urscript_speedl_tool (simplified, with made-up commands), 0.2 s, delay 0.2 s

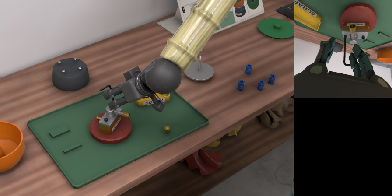R -52 829 1024, -48 70 53, -74 0 -67, 52. Camera 957, 2 63 77, 100 -3 0

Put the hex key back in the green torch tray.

speedl(in_tool([-0.001, 0.005, -0.003, 0.22, -0.04, 0.18]), a=5)
rq_move(137)
